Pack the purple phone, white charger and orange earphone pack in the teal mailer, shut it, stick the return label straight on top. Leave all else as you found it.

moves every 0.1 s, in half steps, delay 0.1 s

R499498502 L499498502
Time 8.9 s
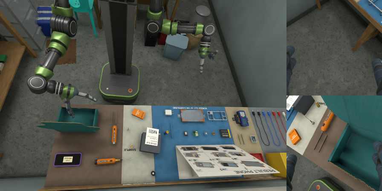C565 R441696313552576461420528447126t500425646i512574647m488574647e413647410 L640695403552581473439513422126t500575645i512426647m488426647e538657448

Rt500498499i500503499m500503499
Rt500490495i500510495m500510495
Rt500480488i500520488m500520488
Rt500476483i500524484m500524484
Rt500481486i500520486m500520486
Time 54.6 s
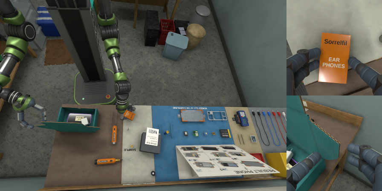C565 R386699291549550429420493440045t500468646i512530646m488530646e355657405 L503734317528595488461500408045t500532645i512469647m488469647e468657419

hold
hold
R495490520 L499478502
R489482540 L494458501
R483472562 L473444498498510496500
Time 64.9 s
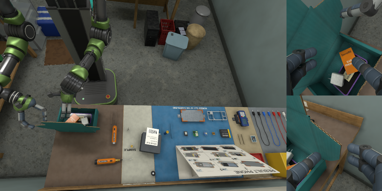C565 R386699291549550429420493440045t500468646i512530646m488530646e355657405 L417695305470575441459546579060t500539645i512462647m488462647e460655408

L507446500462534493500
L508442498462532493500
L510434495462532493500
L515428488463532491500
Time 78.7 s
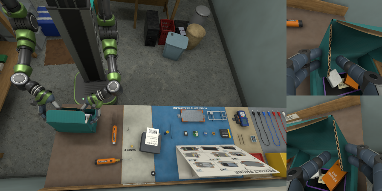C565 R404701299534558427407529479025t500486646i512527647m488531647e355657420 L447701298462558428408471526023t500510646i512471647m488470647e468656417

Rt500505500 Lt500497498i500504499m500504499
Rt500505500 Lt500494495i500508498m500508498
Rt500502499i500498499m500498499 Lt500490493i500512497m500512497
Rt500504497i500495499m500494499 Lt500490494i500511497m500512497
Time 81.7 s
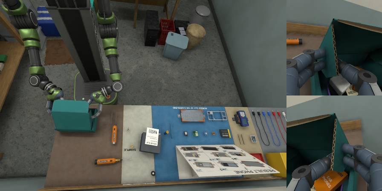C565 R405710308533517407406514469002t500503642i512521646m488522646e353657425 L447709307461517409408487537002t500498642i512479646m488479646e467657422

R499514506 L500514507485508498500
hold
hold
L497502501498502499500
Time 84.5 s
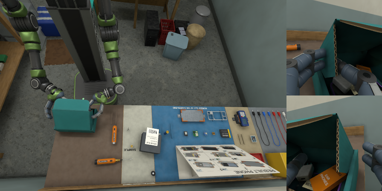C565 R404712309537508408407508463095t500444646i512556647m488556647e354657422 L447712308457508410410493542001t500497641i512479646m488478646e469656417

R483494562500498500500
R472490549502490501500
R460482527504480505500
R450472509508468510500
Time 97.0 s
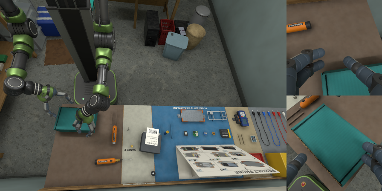C565 R408705313549576458434501425095t500443645i512556647m488555647e357657409 L445707281486581443403501524031t500524646i512476646m488477647e466650394

R373524474489490503500 L601494519486530470500t500497499i500502499m500502499
R367530472486488503500 L605494520485532467500t500493498i500505499m500506499
R366540470485488505500 L607492521485532467500t500503501i500500501m500499501
R370550472485488505500 L609492522485532467500
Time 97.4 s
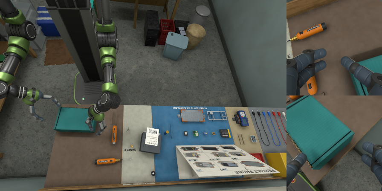C565 R389709309551574456438496422095t500443645i512556647m488555647e356657406 L461706284489578439410518539022t500519644i512479646m488480646e470651396

R381558472487488506500 L613492522485532467500
R395564476490490505500 L617492523486534466500m500499500
R418556480492492505500 L624494524486534466500
R438544486 L628494524486534466500
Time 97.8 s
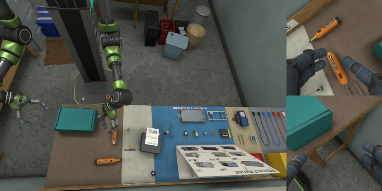C565 R371718304552572454443489418095t500443645i512556647m488555647e352656398 L479705286491574434423537552028t500523645i512478647m488478647e473651398

R462528493 L631494527486532466500
L631494527486532466500
R493504500499500502500 L628496524486532466500
R499500502 L622498523486532466500
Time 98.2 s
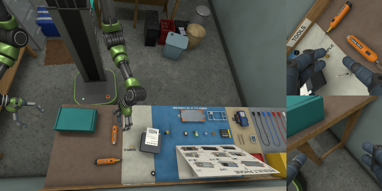C565 R365723303552572454445487418095t500443645i512556647m488555647e350655393 L499704290492570429441554560028t500523645i512478647m488478647e478651398

L616500522486534466500
L609502522486532466500
L602500520486532466500
L596502519486532466500
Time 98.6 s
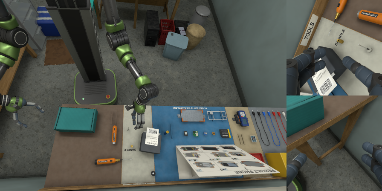C565 R365723303552572454445487418095t500443645i512556647m488555647e350655393 L517704293492565425464568563028t500523645i512478647m488478647e484650398

L592502519484532465500
L589504519486532466500
L587504518486530466500
L581502517487528468500
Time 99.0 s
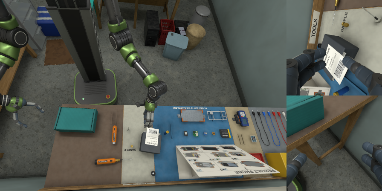C565 R365723303552572454445487418095t500443645i512556647m488555647e350655393 L532705295490561421488578562028t500523645i512478647m488478647e488649398

L569502514490524475500
L552502511493518481500
L534500506496510488500
L517500506
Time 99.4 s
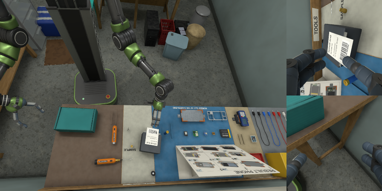C565 R365723303552572454445487418095t500443645i512556647m488555647e350655393 L543705297487557419507582557028t500523645i512478647m488478647e493647397

hold
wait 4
L497498501
hold
hold
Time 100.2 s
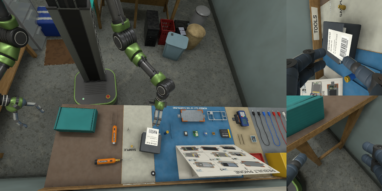C565 R365723303552572454445487418095t500443645i512556647m488555647e350655393 L544705297487557419509582557028t500523645i512478647m488478647e493647397

L497516498
L498534496
L497552493500498500500
L498560492
L497556486
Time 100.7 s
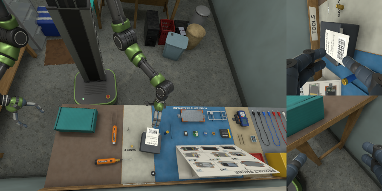C565 R365723303552572454445487418095t500443645i512556647m488555647e350655393 L544710296488557419508582557028t500523645i512478647m488478647e494646396

L496546479
L494530475
L493516472
hold
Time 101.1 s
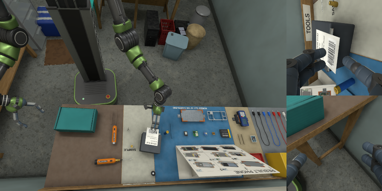C565 R365723303552572454445487418095t500443645i512556647m488555647e350655393 L544718293488557419508582557028t500523645i512478647m488478647e497643392

L497500489
hold
hold
L499498502
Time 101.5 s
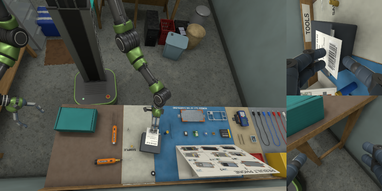C565 R365723303552572454445487418095t500443645i512556647m488555647e350655393 L543719291488557419508582557028t500523645i512478647m488478647e498642389

hold
Lt500496500i500505500m500504500
Lt500495500m500505500
Lt500495500i500506500m500505500
Lt500495500i500506500m500505500
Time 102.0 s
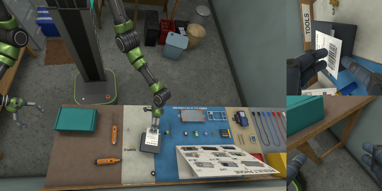C565 R365723303552572454445487418095t500443645i512556647m488555647e350655393 L543719290488557419508582557021t500519645i512482647m488482647e498642389

Lt500495500i500506500m500505500
Lt500495500i500506500m500505500
Lt500495500i500506500m500505500
Lt500495500i500506500m500505500
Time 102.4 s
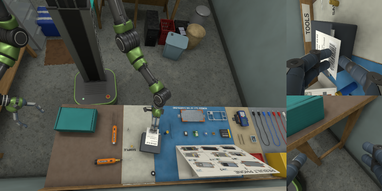C565 R365723303552572454445487418095t500443645i512556647m488555647e350655393 L543719290488557419508582557009t500514645i512488647m488487647e498642389

Lt500495500i500506500m500505500
Lt500495500i500505500m500505500
Lt500499500i500501499m500506500
Lt500497498i500504498m500502499
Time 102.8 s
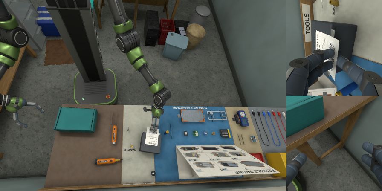C565 R365723303552572454445487418095t500443645i512556647m488555647e350655393 L543719291488557419508582557000t500510646i512492648m488492647e498642389

Lt500494497i500506497m500503498
Lt500492496i500507497m500504497
hold
Li500507497m500505498
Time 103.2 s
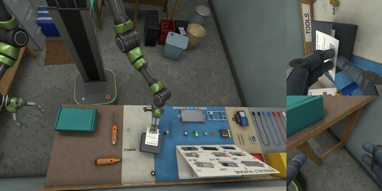C565 R365723303552572454445487418095t500443645i512556647m488555647e350655393 L543719290488557419508582557000t500509645i512493647m488493646e498642389

hold
hold
R515482491497498501500 L498480499
R533462480497496501500 L499458497
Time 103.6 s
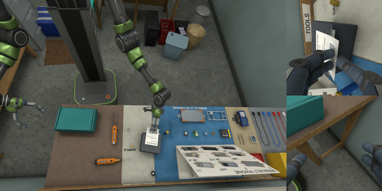C565 R365723303552572454445487418095t500443645i512556647m488555647e350655393 L543719290488557419508582557000t500508645i512493647m488493646e498642389

R557438465494492501500 L499440494
R574424456492490502500 L499432494
R592418449489488503500 L497430493
R603422446486486503500 L496428491
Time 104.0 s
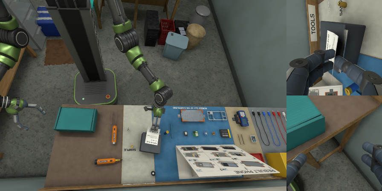C565 R374714297553571454448484416095t500443645i512556647m488555647e351655392 L543711289488558419508582557000t500507644i512494646m488493646e496643391

R609434445483486504500 L491430492
R606448450483486501500 L482436496500498500500
R591462459486488501500 L451448503
R569472472488490500500 L417458513
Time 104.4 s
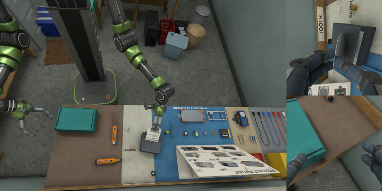C565 R390704288555569452455476414095t500443645i512556647m488555647e354654387 L542700288489558419508582557000t500507644i512494646m488493646e495644392

R541484483 L385466519
R520490494 L363470524
L355472526
L352474527
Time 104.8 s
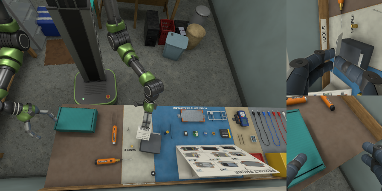C565 R397701285556567451458473414095t500443645i512556647m488555647e356653384 L524695291489558419508582557000t500507644i512494646m488493646e485650398

L351476526
L351480526497500501500
L351482526497498501500
L351484528
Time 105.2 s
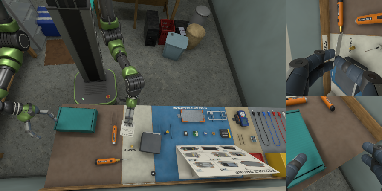C565 R397701285556567451458472414095t500443645i512556647m488555647e357653384 L501692294490558419508582557000t500507644i512494646m488493646e474654408

L351484528500498500500
L348488529500496500500
L350494527500494500500t500496499m500505498
L350502527499492502500
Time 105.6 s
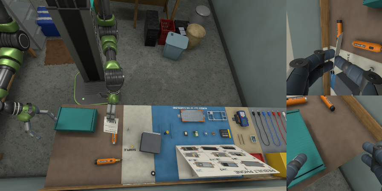C565 R397701285556567451458472414095t500443645i512556647m488555647e357653383 L478690298492558419507582557000t500507644i512494646m488493646e468656417

L351510528499492502500
L351516528499492502500
L351518528499492502500
L351518528499492502500
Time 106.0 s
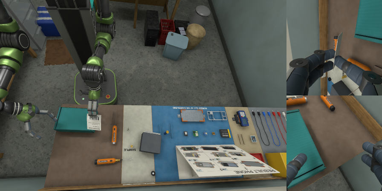C565 R397701285556567451458472414095t500443645i512556647m488555647e357653383 L454691302496558418504582557000t500507645i512494646m488493646e465657423

L357516527
L367514526500496500500
L390508522
L417506517
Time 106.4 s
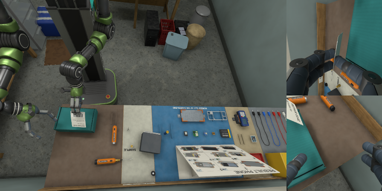C565 R397701285556567451458472414095t500443645i512556647m488555647e357653383 L432694306499557418501582557000t500507645i512494646m488493646e463657423

L450502512
hold
hold
L498500503
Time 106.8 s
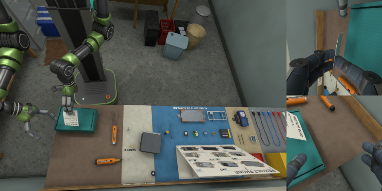C565 R397701285556567451458472414095t500443645i512556647m488555647e357652383 L424695308499558418501582558000t500507645i512494646m488493646e461657421

hold
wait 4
L503498502
hold
hold
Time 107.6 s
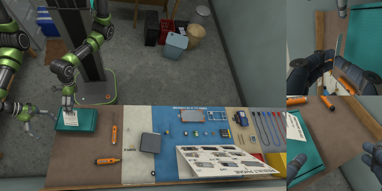C565 R397701285556567451458472414095t500443645i512556647m488555647e357653383 L424695308499558418501582558000t500507645i512494646m488493646e461657421

hold
hold
L501516498
L500532496
L500546493
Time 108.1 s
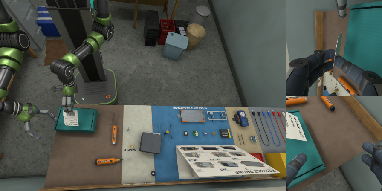C565 R397701285556567451458472414095t500443645i512556647m488555647e357652383 L424696308499558418501582558000t500507645i512494646m488493646e461657421

R503500502 L500548496
R519508500 L500546504
R539518498 L501542514
R557528495 L500538523
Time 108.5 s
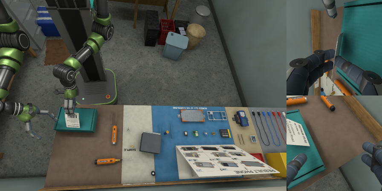C565 R399702285556567451458472414095t500443645i512556647m488555647e357652383 L424703307499558418501582558000t500507645i512494646m488493646e461657421

R567532494 L502536527
R567534494 L501536529
R561536495 L502536527
R546538498 L500534526m500506497
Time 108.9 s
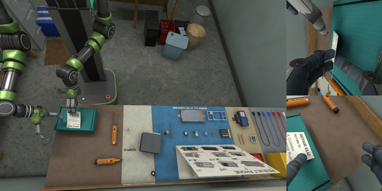C565 R408707284556567451458472414095t500443645i512556647m488555647e359652381 L424709311499558418501582558000t500507645i512494646m488493646e462657424

R532538501 L501530522
R518534502 L500522516
R512532503
hold
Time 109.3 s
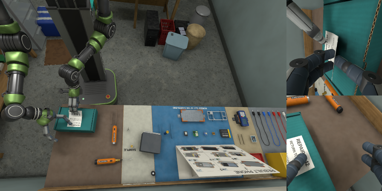C565 R413713283556567451458472414095t500443645i512556647m488555647e361650378 L424714314499558418501582558000t500507645i512494646m488494646e463657426

hold
R501510503
hold
hold
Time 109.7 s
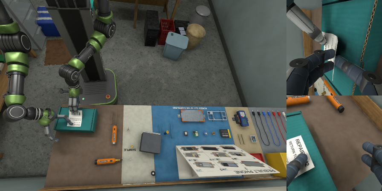C565 R414714283557566452458474413094t500444645i512556647m488555647e362650377 L424714314499558418501582558000t500508645i512494646m488494646e463657426

Rt500498501 Lt500496498i500504498m500503498
Lt500499500i500501500m500501500
Lt500501500i500499500m500499500
Lt500503500i500498500m500498500
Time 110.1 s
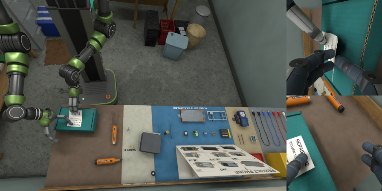C565 R414714283557567452458474413094t500444646i512556647m488555647e362650377 L424714314499558418501582558000t500508645i512493647m488493646e463657426

Rt500497500 Lt500504500i500497500m500497500
Lt500505500i500495500m500495500
Lt500506500i500494500m500495500
Lt500506501m500495501
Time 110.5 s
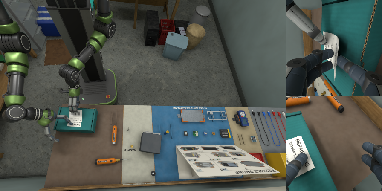C565 R414714283557567452458474413094t500444646i512556647m488555647e362650377 L424714314499558418501582558005t500512645i512490647m488490646e463657426

Rt500497500 Lt500505501
Lt500504501i500498500
hold
Rt500496500 Lt500501500
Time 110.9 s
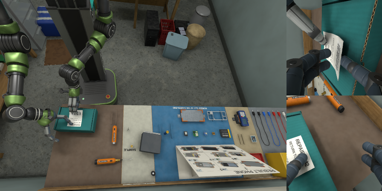C565 R414714283557567452458474413094t500444646i512556647m488555647e362650377 L424714314499558418501582558015t500518646i512486647m488486647e463657426

hold
Lt500499500
Rt500496499
Lt500498500
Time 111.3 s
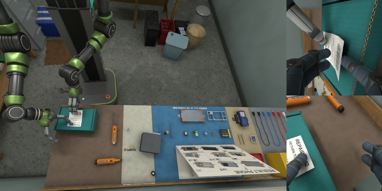C565 R414714283557567452458474413095t500444646i512556647m488555647e362650377 L424714314499558418501582558015t500518646i512485647m488486647e463657426

hold
hold
L502498501506500501500t500499499
R501510503 L500498500512500500500
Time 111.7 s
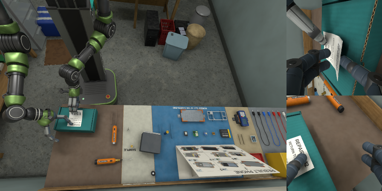C565 R414714283557567452458474413095t500443645i512556647m488555647e362650377 L424714314499558418501582558014t500517646i512485647m488486647e463657426

L501498498519500500500
L500498500522500499500t500499500
L500498500522500499500
Rt500497500 L502500501522500499500
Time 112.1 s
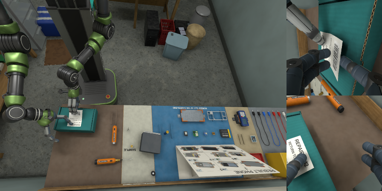C565 R414714283557567452458474413095t500443645i512556647m488555647e362650376 L424714314499565424501576565013t500516645i512485647m488486647e462657423

L502498501521500501500
L502500501522500499500
L502500501522500499500
L502498501522500499500
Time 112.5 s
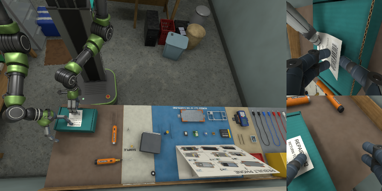C565 R414714283557567452458474413095t500443645i512556647m488555647e362650376 L424715314499573432502568573012t500515645i512485647m488486647e460657418

L501498506t500501500
L501498510509500501500
L500500512
L501500514
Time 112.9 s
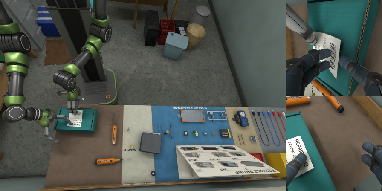C565 R414714283557567452458474413095t500443645i512556647m488555647e362650376 L424715315499579438502562579013t500516645i512485647m488486647e459656415

L500500516
Rt500498501 L500498519
L502496520
L502496520
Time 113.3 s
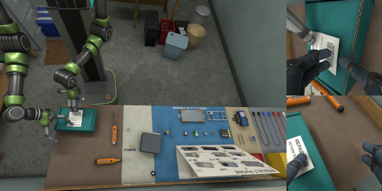C565 R414714283558567452458474413095t500443646i512556647m488555647e362650376 L424715317499579438502562579013t500516645i512485647m488486647e459656416

L502498515
hold
Rt500497499
hold
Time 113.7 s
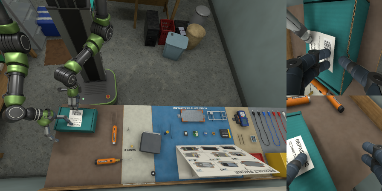C565 R414714283558567452458475413095t500444646i512556647m488555647e362650376 L424714320499579438502562579013t500516645i512485647m488486647e460657419

hold
hold
L514500508493500500500
L529502513484500500500
Rt500498500 L542504519477500500500
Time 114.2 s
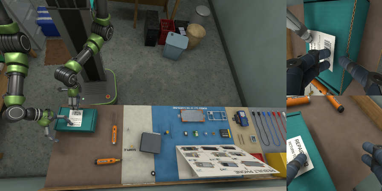C565 R414714283558567452458474413095t500443645i512556647m488555647e362650376 L425714320499578437502563578013t500516645i512485647m488486647e460657419

L550504521471500501500
L554504523469500500500
L554506523469500500500
L551516520471500501500
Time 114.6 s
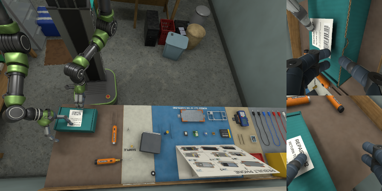C565 R414714283557567452458474413095t500443645i512556647m488555647e362650376 L432715323499568427501573568013t500516645i512485647m488486647e465657430

R501510506 L544528515476500501500
R507510519 L529534502483500501500
R512510533 L517534492
R516510547 L507524488496500500500
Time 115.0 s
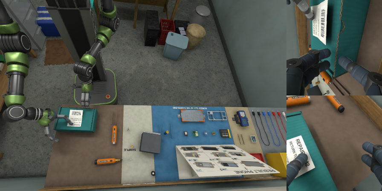C565 R414714284557567452458474413092t500446646i512556647m488555647e362650377 L439719324498558419501581558013t500516645i512485647m488486647e468657439

R518510555 L502514492
R517510560t500492499
R519510561
R519510561t500491499
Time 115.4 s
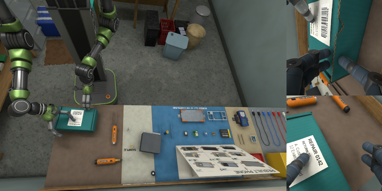C565 R417715291557566451457473414090t500449646i512556647m488555647e361653384 L440721323499557418501582557013t500516645i512485647m488486647e468657438

R520510559t500489499
R518510555t500489499 Lt500499500
R515510549t500489498
R509510536t500489498
